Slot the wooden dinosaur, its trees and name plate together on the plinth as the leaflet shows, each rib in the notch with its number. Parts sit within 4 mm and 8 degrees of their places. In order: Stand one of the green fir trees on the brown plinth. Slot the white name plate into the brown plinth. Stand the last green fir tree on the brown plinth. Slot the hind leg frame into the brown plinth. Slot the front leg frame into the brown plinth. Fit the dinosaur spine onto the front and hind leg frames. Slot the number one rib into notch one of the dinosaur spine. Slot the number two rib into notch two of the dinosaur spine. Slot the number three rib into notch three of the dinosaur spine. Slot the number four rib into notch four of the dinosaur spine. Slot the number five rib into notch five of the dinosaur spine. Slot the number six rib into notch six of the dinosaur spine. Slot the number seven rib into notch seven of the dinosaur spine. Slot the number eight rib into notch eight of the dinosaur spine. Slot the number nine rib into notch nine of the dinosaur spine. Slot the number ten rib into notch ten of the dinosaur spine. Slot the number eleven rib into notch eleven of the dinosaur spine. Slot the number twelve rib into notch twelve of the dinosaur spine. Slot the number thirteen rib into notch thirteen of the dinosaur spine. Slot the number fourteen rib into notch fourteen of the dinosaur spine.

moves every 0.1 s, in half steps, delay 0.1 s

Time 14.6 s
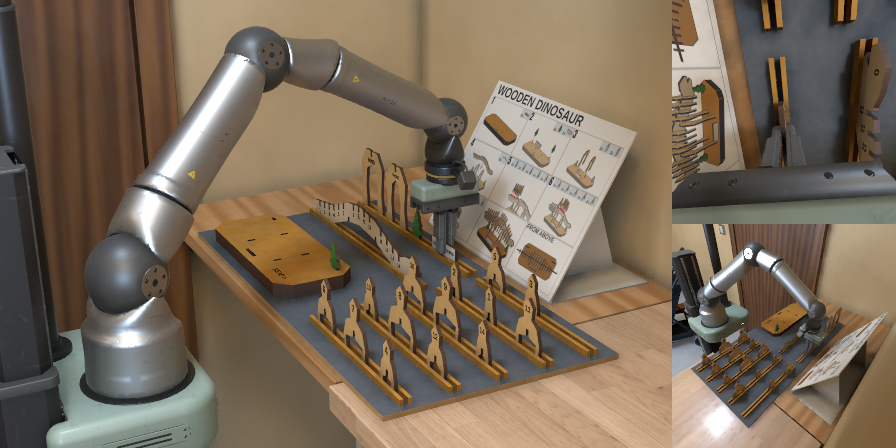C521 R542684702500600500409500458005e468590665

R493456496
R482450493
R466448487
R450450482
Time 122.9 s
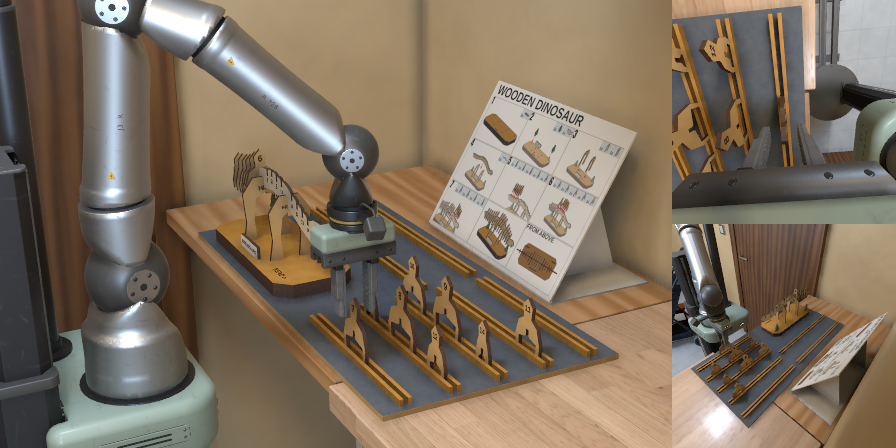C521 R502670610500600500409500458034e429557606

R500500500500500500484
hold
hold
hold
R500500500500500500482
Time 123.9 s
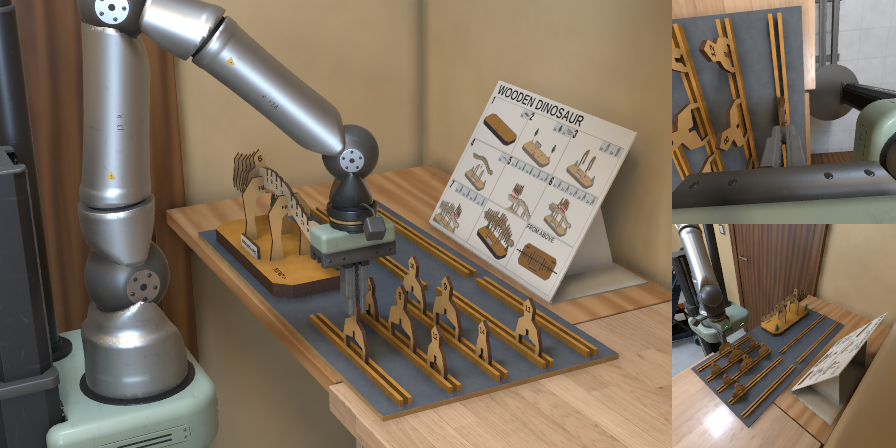C521 R502670610500600500409500458005e429557606

R498454506500498500500
R496448515500494500500e466500469
R490448531500486500500
R483450548500478500500
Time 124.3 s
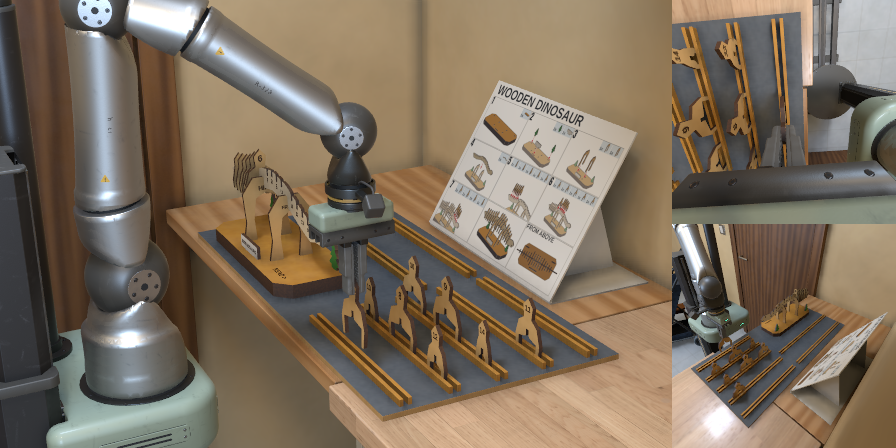C521 R501659612500600500411500455005e421557600

R476450566500472500500
R473450579500466500500
R471452585502464501500
R471454588502464501500
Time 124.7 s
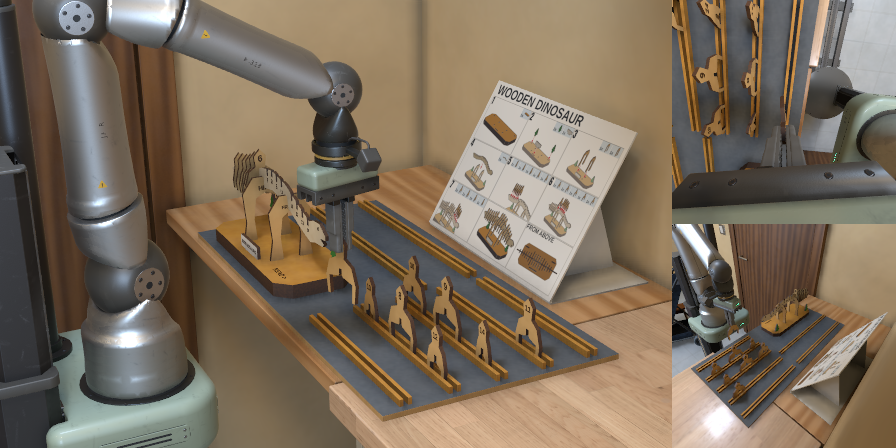C521 R497650625501600500421501438005e417558596

R469456587500462500500
R469458587500462500500
R472460586502464501500
R472464586502464501500
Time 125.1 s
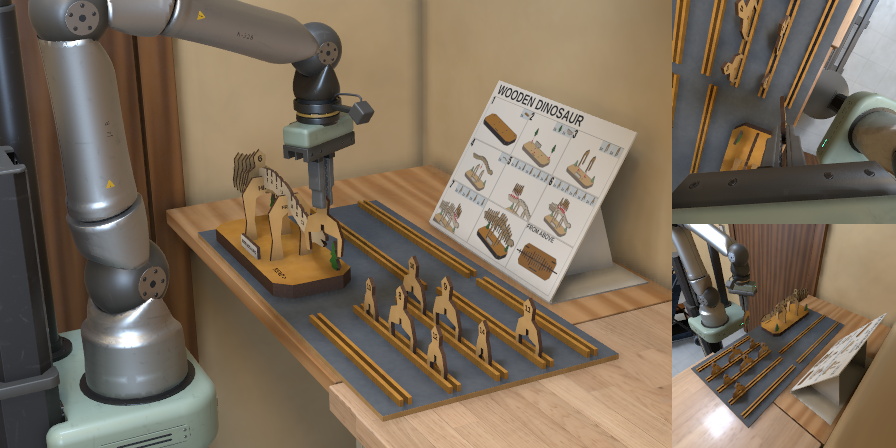C521 R490640644501600500442500419005e417558596

R469466587500462500500
R469468587500462500500
R469474587502464501500
R472478586502464501500
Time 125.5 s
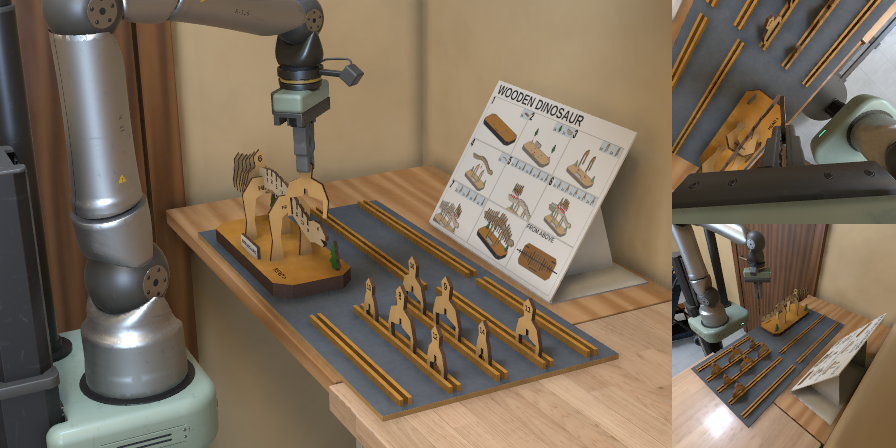C521 R483632663501600500467500406005e420557600

R472482586500462500500
R469488587500462500500
R469496587500464500500
R471502585500464500500
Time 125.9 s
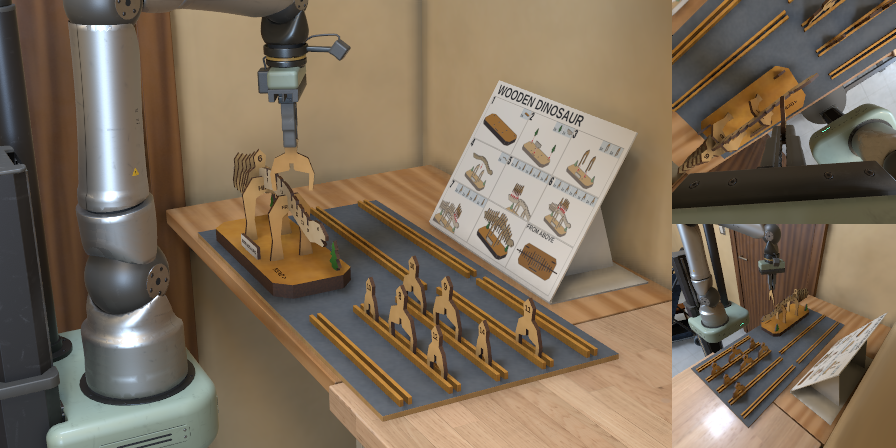C521 R477628682500600500495500400005e425557609

R472510586502462501500
R471518585502462501500
R470524582501466498500
R475528573501470498500
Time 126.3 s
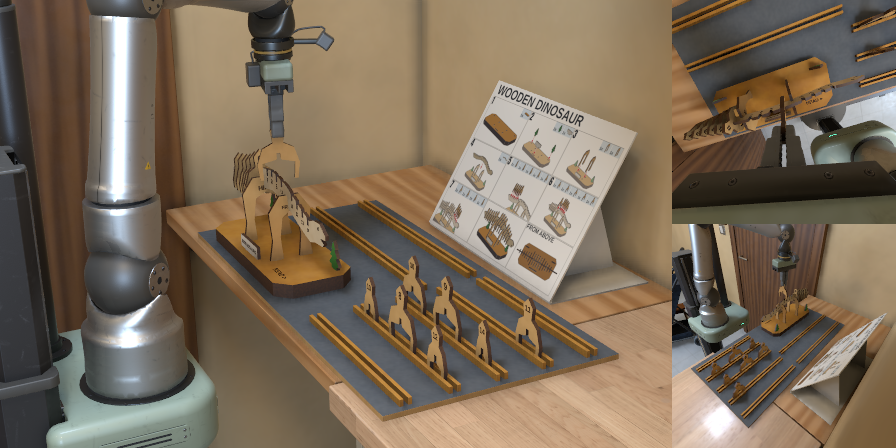C521 R471630701500600500523500403005e429558622

R479528556502476501500
R488526537502484501500
R495518519500492500500
R498506506500496500500
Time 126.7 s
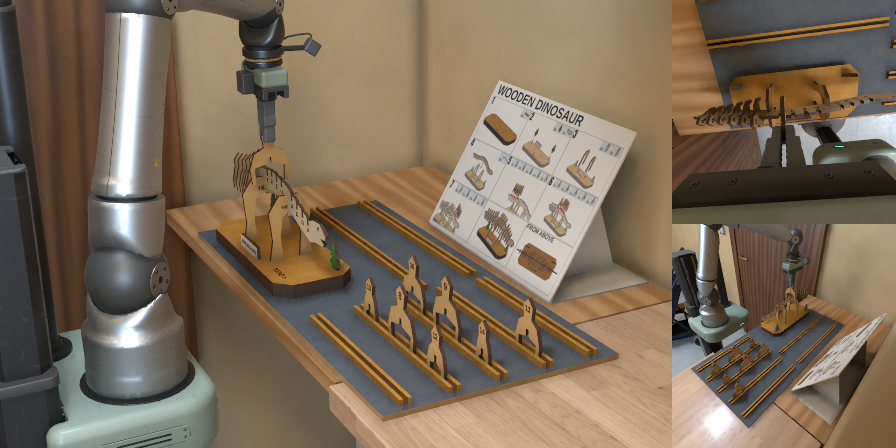C521 R466636714500600500541500409005e432560631

hold
hold
hold
R500508500
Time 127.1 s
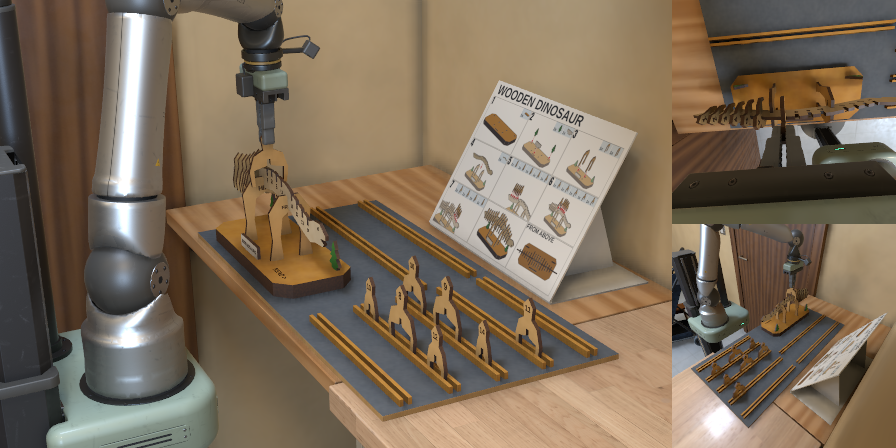C521 R466636715500600500542500409005e433561632

R500516500
R500520500
R500520500
R500520500
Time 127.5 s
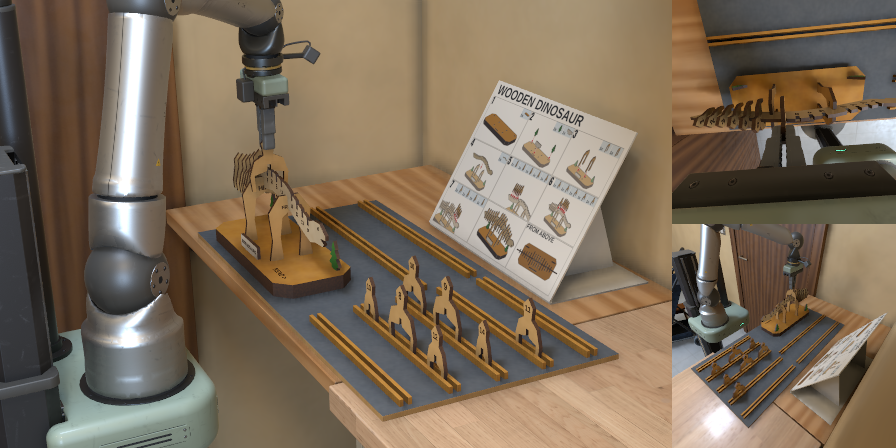C521 R466639715500600500542500409005e433561633

R500518500
R500516500
R500512500
hold
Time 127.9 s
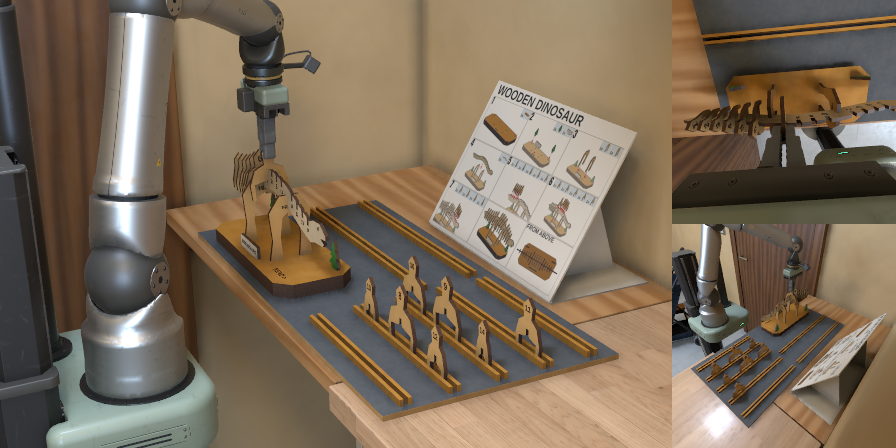C521 R466644715500600500542500409005e433561634

hold
hold
R500500500500500500510
R500500500500500500508
hold
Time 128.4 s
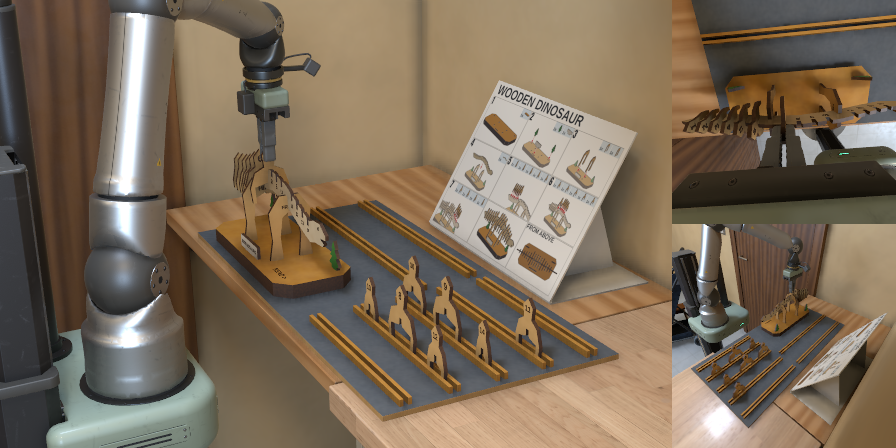C521 R466644715500600500542500409006e433561634

hold
R500492500
R500476500
R501464498
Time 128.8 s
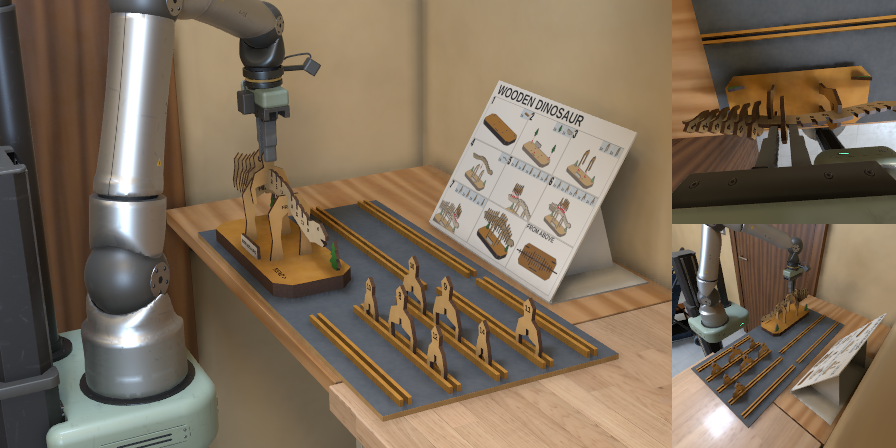C521 R466643715500600500542500409013e433561633

R503460497500502500500
R513466487500506500500
R527476473500510500500
R544486456500518500521
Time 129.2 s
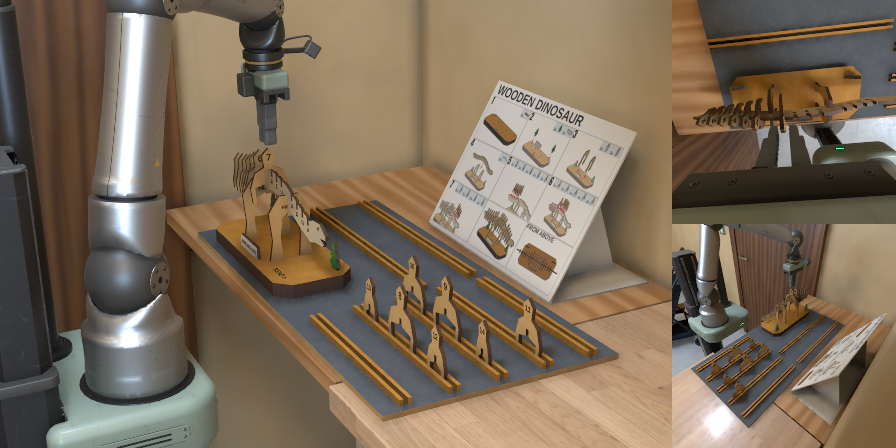C521 R467636714500600500540500409013e432560631

R560496438500524500500
R568506424500528500500
R568512419500532500500
R565516416500532500500
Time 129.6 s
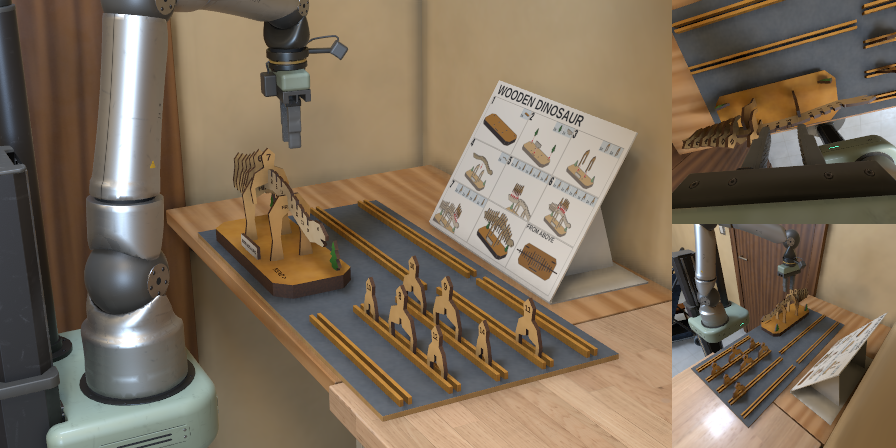C521 R481635699500600501521501402034e432559623

R563520415498532499500
R562526414498532499500
R559530411500532500500
R556532408499532502500
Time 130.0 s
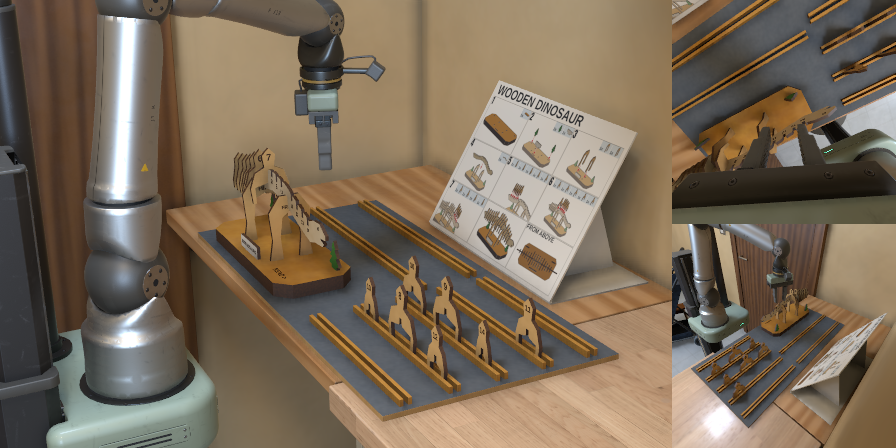C521 R493639682500600501500501400034e432558619

R551534407498530499500
R549534408498530499500
R544534404500532500500
R542534403500532500500
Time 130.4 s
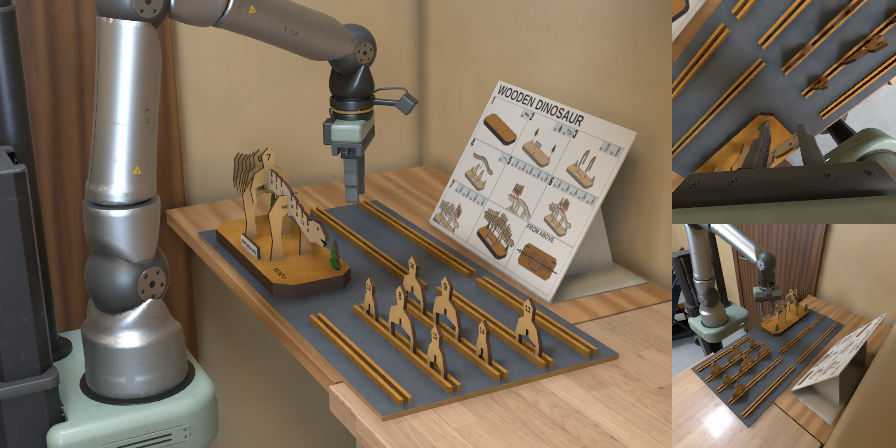C521 R506647659500600500473500404034e433558615

R538532401498532499500
R537532400498532499500
R533532398500532500500
R530530402500530500500
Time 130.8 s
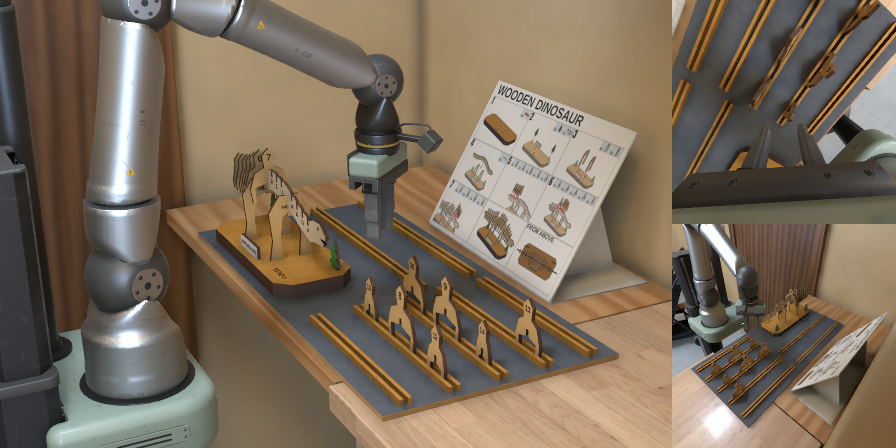C521 R514655637500600500451500413034e436558614

R523526413498526499500
R515522432498520499500
R510518454500514500500e514502509
R505512475
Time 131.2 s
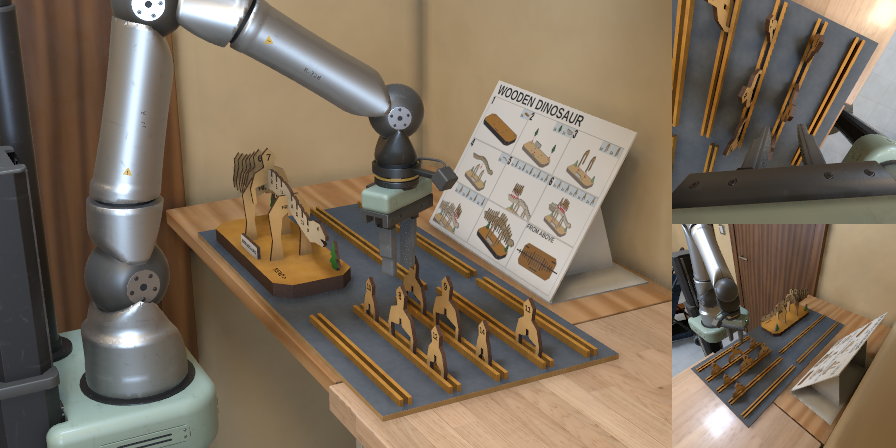C521 R518660621500600500437500423034e438558613

R502504494
R500500497
hold
hold
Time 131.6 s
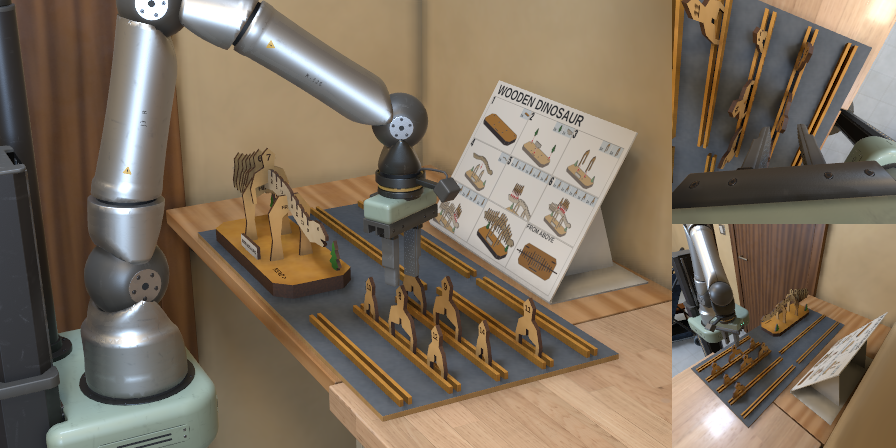C521 R519661618500600500434500424034e440559615

R500514500500516500500
R502528501500532500500
R500532503500536500500
R499528502500536500500
